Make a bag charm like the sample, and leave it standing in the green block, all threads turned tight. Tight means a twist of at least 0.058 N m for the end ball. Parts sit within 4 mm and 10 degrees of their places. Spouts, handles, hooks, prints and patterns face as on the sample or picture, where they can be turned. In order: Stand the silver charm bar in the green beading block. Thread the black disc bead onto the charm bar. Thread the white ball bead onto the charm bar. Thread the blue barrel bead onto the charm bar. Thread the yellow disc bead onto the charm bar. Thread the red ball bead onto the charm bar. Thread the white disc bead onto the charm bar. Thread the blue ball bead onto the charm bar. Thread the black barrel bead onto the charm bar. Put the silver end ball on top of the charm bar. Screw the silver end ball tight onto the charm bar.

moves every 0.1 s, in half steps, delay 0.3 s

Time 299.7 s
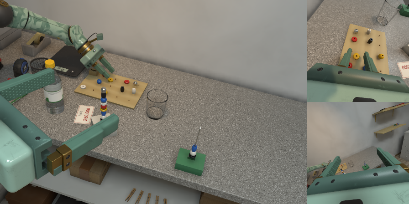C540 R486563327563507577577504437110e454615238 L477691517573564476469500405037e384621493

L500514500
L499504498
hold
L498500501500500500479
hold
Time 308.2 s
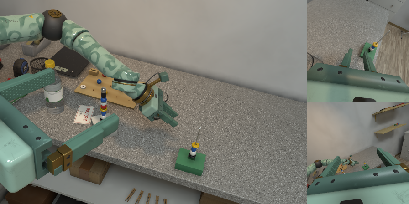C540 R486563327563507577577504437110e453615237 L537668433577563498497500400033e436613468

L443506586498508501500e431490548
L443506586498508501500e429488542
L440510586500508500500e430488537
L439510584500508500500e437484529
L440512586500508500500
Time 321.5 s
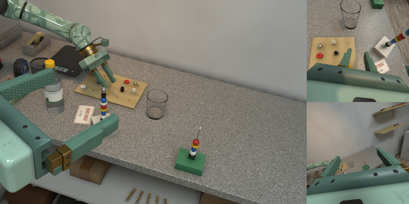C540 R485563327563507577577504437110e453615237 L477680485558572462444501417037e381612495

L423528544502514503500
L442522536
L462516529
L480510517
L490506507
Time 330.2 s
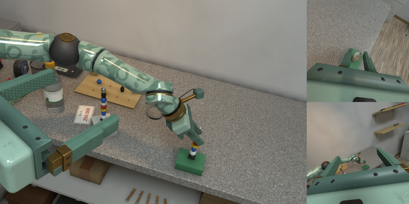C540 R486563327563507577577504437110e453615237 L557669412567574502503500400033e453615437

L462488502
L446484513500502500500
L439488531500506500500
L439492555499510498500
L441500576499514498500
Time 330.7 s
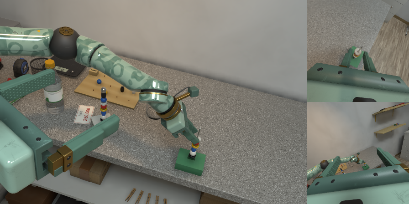C540 R486563326563507577577504437110e453615237 L552667413568574502502500400033e451614443

L439502587499518498500
L437502588498518497500
L438500585498518497500
L439500587499518498500
L439502587499518498500e420492561
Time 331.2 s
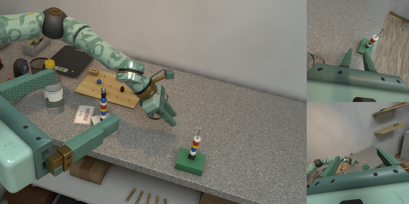C540 R486563327563507578577504437110e453615237 L535666430569572493491500400033e438612467

L437504588498518497500e420492553
L438506585498518497500
L436510584499518498500
L434516580499516498500
L432520577498516497500
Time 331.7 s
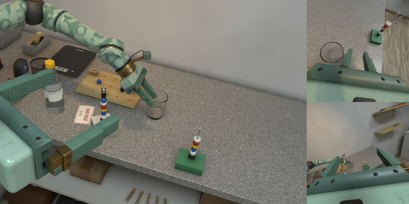C540 R486563327563507577577504437110e453615237 L519666453569570481475499403033e416611485

L432524574498518497500
L431528573499518496500
L430530571499516496500
L430532571500516497500
L432532570500518497500
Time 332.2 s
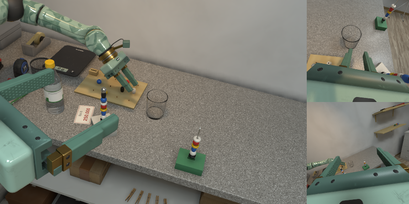C540 R485563327563507577577504437110e453615237 L501672474567568470460498408033e396613493

L432532570498518497500
L431532573498516497500
L432532570500516497500
L435532565500516497500
L442528560500512497500
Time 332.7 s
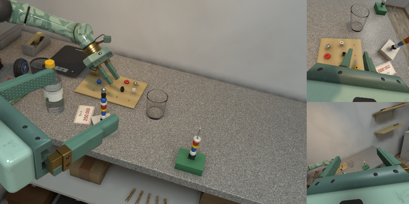C540 R486563327563507577577504437110e453615237 L481681494563566459447499415033e384617494

L456522548
L468518535502502499500
L483510517
L493504507
hold
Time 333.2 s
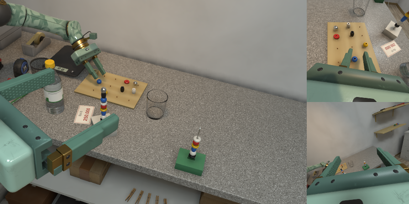C540 R485563327563507577577504437110e453615237 L466688509560565453439500421033e383620493

L500500500
hold
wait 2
L503510498500502500500
L508520494
L510526493
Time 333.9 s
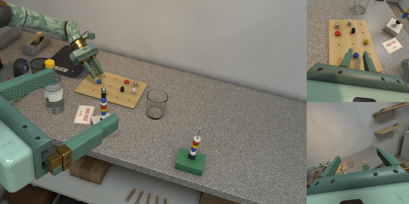C540 R485563327563507577577504437110e453615237 L465689511560565453439500421033e383621493

L507526495
L502524496
L502520499
hold
L500502500
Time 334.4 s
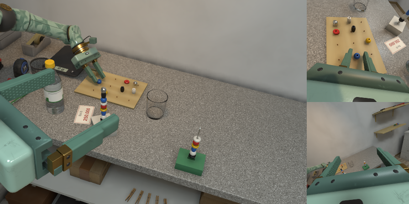C540 R486563327563507577577504437110e453615237 L467695510560565453438500422033e387625492

hold
L497500500500500500480
hold
L500498500
hold
hold
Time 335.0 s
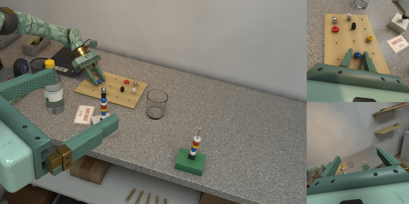C540 R485563327563507577577504437110e453615237 L467697510560565453438500422033e388627491

hold
hold
L500500500500500500493
L500500500500500500504
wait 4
L499480498
L500458497
L510444490500498500500
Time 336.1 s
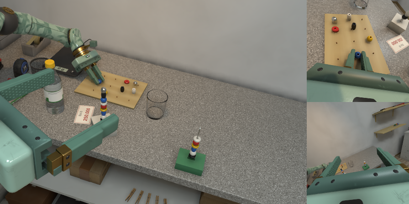C540 R485563327563507577577504437110e453615237 L467697510560565453438500422018e388627491

L524440476500494500500
L547444455500490500500
L565452440500486500500e496472505
L572456432500484500500
L573456430498484501500
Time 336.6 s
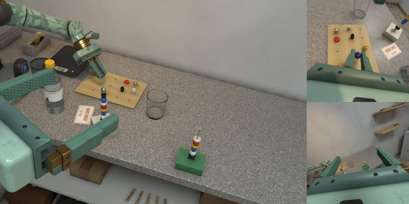C540 R485563327563507577577504437110e453615237 L471685506561565455441500419018e383620494

L569460427498484501500
L569462425500484500500
L568464423500482500500
L567466421500482500500
L564468421498482501500
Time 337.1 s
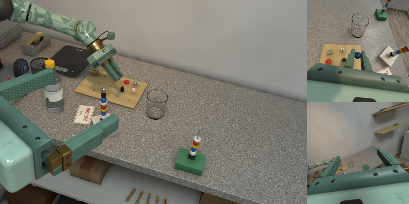C540 R485563327563507577577504437110e453615237 L490674488567565464453500412018e385615494

L563470422498482501500
L563468419500480500500
L565468418500480500500
L563470419500482500500e575484472
L563472419500482500500
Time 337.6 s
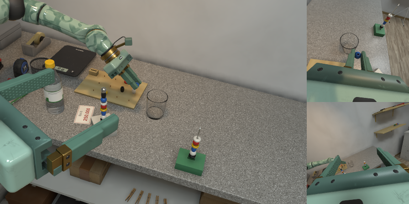C540 R485563327563507577577504437110e453615237 L508665467571565475467500406018e397612492

L560472422500482500500
L559474417500480500500
L558476413500480500500
L556480409500482500500
L553482412500482500500e576490427
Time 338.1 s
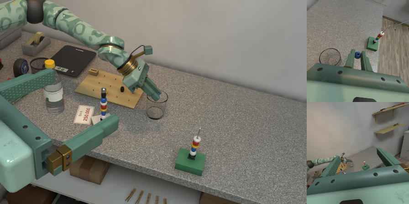C540 R486563327563507577577504437110e453615237 L525658445575565487483500401018e418609484

L549484412502484499500e573488420
L544488423502486499500e561492423
L536492440500490500500
L529496458
L522498472499498498500
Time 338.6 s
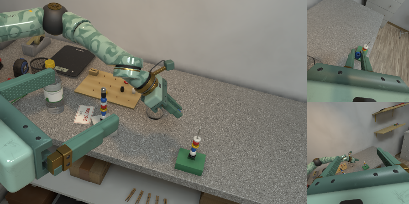C540 R486563327563507577577504437110e453614237 L540653420576565499499500400018e439607466

L514500485
L505498494
hold
hold
hold
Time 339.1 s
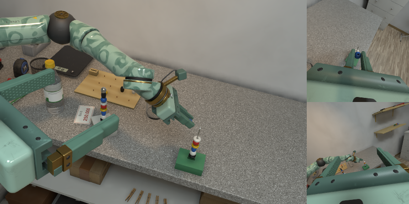C540 R486563327563507577577504437110e453615237 L547652412576565502503500400018e447607454

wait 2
L518500502
L536502502
L543502502
L540502501
L526504502
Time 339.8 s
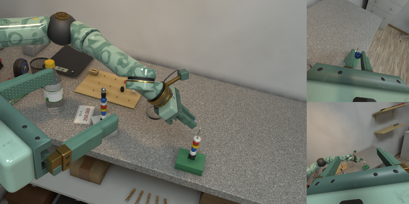C540 R485563327563507577577504437110e453615237 L550652412576565502503500400018e448608452

L507506500
L500508500
L497512500
L498522501
L500530500
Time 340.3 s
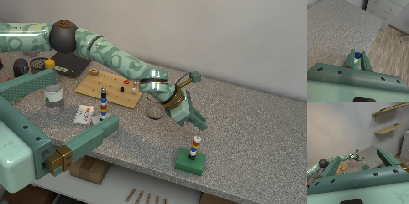C540 R486563327563507577577504437110e453615237 L556654412576565502503500400018e451610445

L500538500
L498540501
L498534501
L500522500
hold
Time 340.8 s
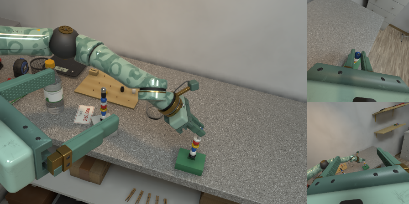C540 R486563327563507577577504437110e453615237 L556662412576565502503500400018e451614444

hold
L498498501
hold
L500500500500500500512
hold
L499498498
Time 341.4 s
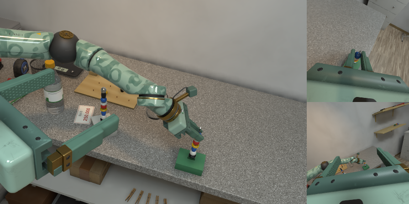C540 R486563327563507577577504437110e453615237 L556666412576565502503500400018e451617443

hold
L496496501
L480492502
L461488503
L449482514500502500500
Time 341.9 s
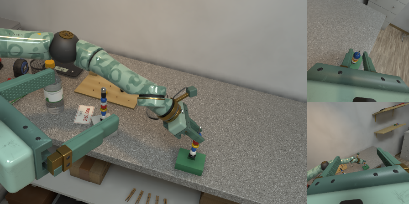C540 R486563327563507577577504437110e453615237 L556666412576565502503500400030e451617443

L442482529500504500500
L440482557500508500500e455478583
L441484580500510500500
L443490589500510500500
L442496592498510501500
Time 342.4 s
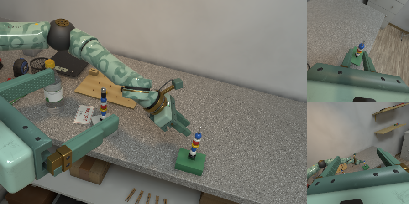C540 R486563326563506577577504437110e453615237 L545662416576565501501500400030e446614455

L442504592498510501500
L444512591500512500500
L444518588500512500500e426496554
L443522589500512500500e424494548
L444524588500510500500e432496538
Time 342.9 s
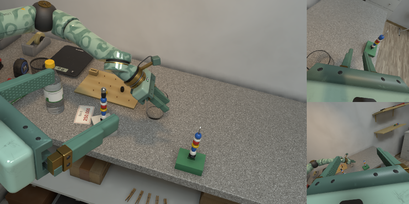C540 R486563327563506577577504437110e453615237 L530661440576565493492500400030e427612477

L444524588500510500500
L445526585500510500500
L446530587500510500500
L446538584500510500500
L448542583500510500500
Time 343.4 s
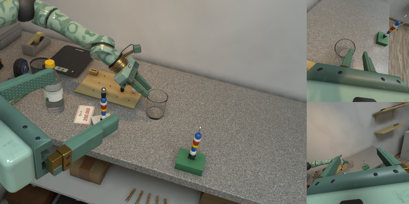C540 R485563327563507577577504437110e453615237 L514667464575565486481500402030e408611489

L450546579499510498500
L452550575499510498500
L454548571502510499500
L458544566502508499500
L467532550
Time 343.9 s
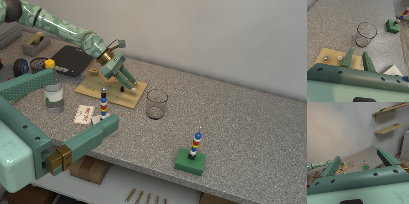C540 R485563327563507577577504437110e453615237 L500679486574564479473500404030e393615493

L475520534
L485510520
hold
L498500501
hold
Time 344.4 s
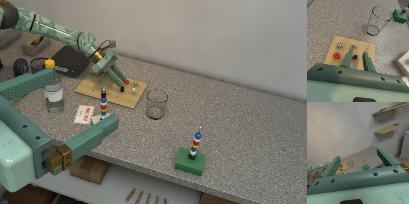C540 R485563327563507577577504437110e453615237 L491688500573564476469500405030e388622493

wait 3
L503508498
L508518497
L509524496
L507526495
L503522498
L500518500
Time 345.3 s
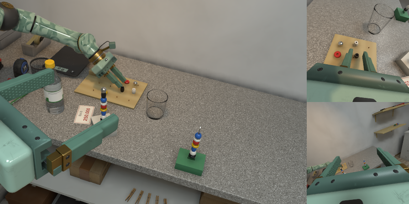C540 R485563327563507577577504437110e453615237 L491690501573564476469500405030e389623492

hold
L499502498499500498500
L499500498
L500500500500500500480
hold
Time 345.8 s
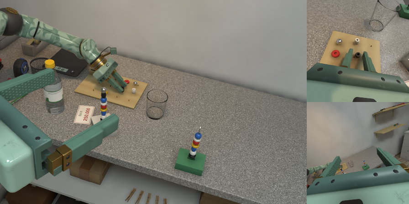C540 R485563327563507577577504437110e453615237 L492695500573564476469500405030e392627491

hold
hold
hold
L499500498500500500494
L499500498500500500504
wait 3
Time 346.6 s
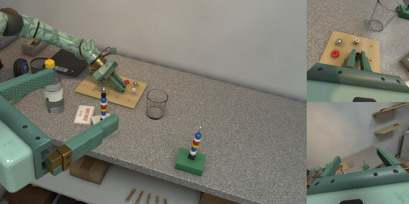C540 R486563327563507577577504437110e453615237 L492696500573564476469500405015e392627491

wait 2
L498478501
L500458497
L507444485500498500500
L517440469500496500500
L533444445500494500500
L545450425500492500500e524462503
L551454416500490500500
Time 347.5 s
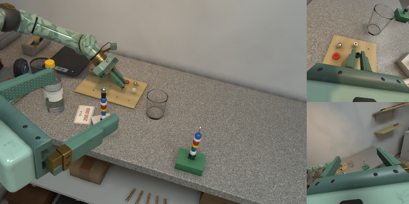C540 R485563327563507577577504437110e453615237 L493688499573564476469500405015e390622492

L551454413498490501500
L549456417498490501500
L549456417500488500500
L551456413500488500500
L552458414500488500500
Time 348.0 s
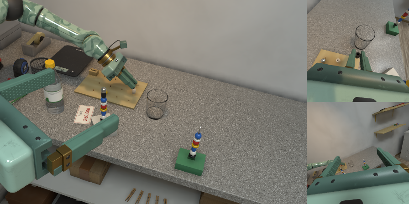C540 R486563327563507577577504437110e453615237 L505675480575564482476500403015e396612493

L552460414500490500500
L553462412500490500500
L553466412500488500500
L555470411500488500500e579490449
L553472412500490500500e576486444
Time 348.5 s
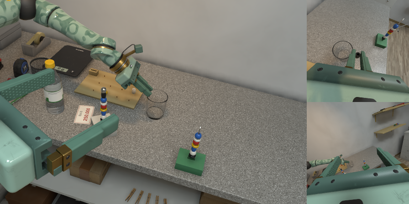C540 R486563327563507577577504437110e453615237 L519663457576564489486500401015e412609487

L555470411502490499500e575488436
L553470409502488499500e573488427
L551474413500488500500e567490424
L547478423500492500500e558490425
Re505504504 L538484439499494498500e541492440
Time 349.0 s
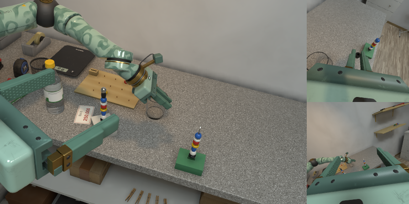C540 R486563327563507577577504437110e453614237 L534655433577564497496500400015e432606474

L528490456
L519498472
L513496484
L504498492
L500498497
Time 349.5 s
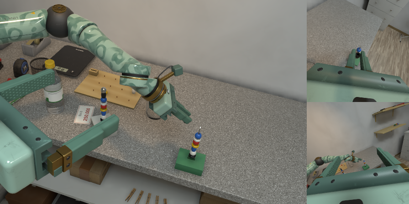C540 R486563326563507577577504437110e454615238 L545651414577564502503500400015e446604456

hold
hold
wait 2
L517502503
L534502503
L542502505
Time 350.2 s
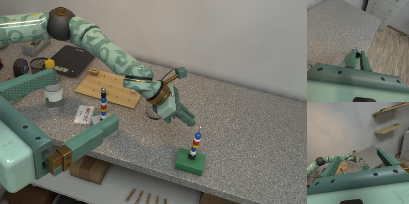C540 R486563327563507577577504437110e454615238 L547650412577564502503500400015e447605453

L539502504
L524504503502500499500
L506506501
L498510501
L498514501
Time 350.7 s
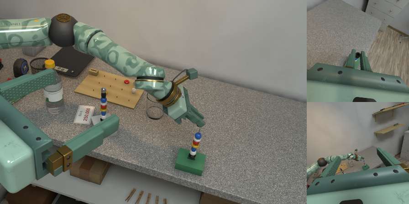C540 R486563327563507577577504437110e454615238 L556651413577564502503500400015e450607447

L499522498
L499528498
L499526498
L500522500
hold
